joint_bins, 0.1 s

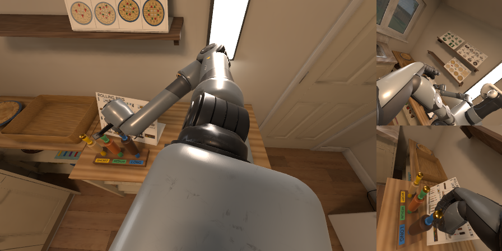R joints 17 85 -48 135 24 -70 95, 478 -295 321, 0 1 -100, 91 -41 0, 17, tips 17 30 123, 25 65 125, 6 64 124, -14 42 56. L joints 16 59 68 114 -38 102 -105, 169 294 835, -27 -93 -24, -96 28 -1, 96, tips 17 13 122, 29 -106 123, 6 -107 125, -18 -107 121. Torso joints 872. Base. Head -71 54. Camera 73 -69 837, 19 -56 -81, -95 -32 0

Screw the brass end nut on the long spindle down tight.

129 125 128 128 128 120 133 7 128 128 128 128 128 128 128 128 128 128 128 128 128 128 128 128 128 128 128 255 128 128 128 128 128 128 128 128 128 128 128 128 128 128 128 128 128 128
